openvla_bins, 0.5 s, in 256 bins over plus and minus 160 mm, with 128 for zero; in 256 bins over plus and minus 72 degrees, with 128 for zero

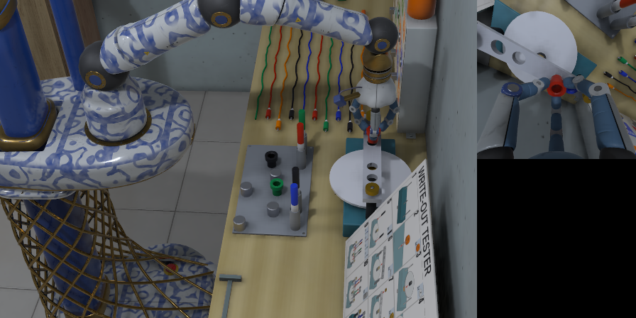R 305 -68 1713, 7 73 68, 12 -68 72, 26, tips 0 -20 146, 18 10 146, -19 10 146. Base. Camera 1302, -7 -73 -68

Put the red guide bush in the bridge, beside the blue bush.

128 134 134 128 128 128 21 128 128 128 128 128 128 128 128 128 128 128 128
